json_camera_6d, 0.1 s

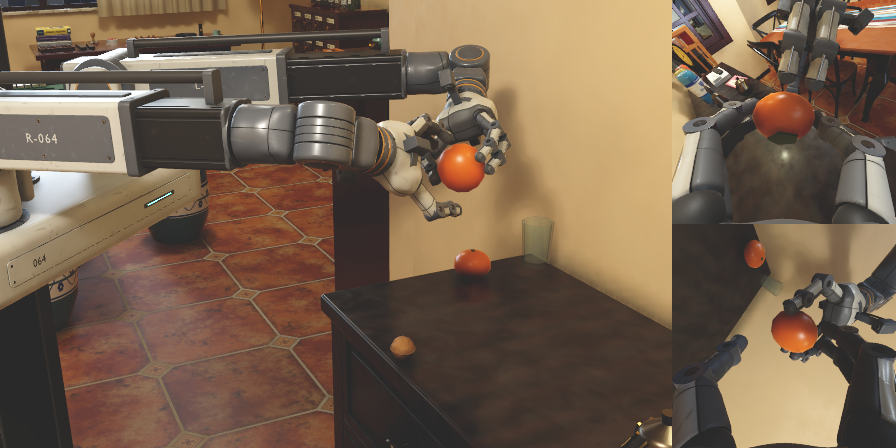R 142 -67 1074, 63 12 76, -17 -94 29, 81, tips 0 -50 145, 12 48 147, -12 49 147. L 169 -77 1106, -16 67 -73, -86 27 44, 55, tips 0 37 146, 12 -33 146, -12 -36 147. Camera 522, -2 -94 -33
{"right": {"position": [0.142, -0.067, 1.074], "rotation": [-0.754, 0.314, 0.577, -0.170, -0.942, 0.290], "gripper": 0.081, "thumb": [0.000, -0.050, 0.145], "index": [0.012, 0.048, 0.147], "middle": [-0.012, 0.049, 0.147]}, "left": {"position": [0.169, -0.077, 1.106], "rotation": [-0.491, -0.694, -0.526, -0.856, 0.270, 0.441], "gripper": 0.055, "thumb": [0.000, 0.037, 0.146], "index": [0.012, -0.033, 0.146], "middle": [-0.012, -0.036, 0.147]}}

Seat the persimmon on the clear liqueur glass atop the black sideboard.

{"right": {"position": [0.140, -0.070, 1.069], "rotation": [-0.793, 0.346, 0.501, -0.116, -0.893, 0.434], "gripper": 0.082, "thumb": [0.000, -0.050, 0.145], "index": [0.012, 0.049, 0.147], "middle": [-0.012, 0.049, 0.147]}, "left": {"position": [0.170, -0.077, 1.106], "rotation": [-0.491, -0.694, -0.526, -0.856, 0.270, 0.441], "gripper": 0.040, "thumb": [0.000, 0.032, 0.145], "index": [0.012, -0.030, 0.146], "middle": [-0.012, -0.032, 0.146]}}
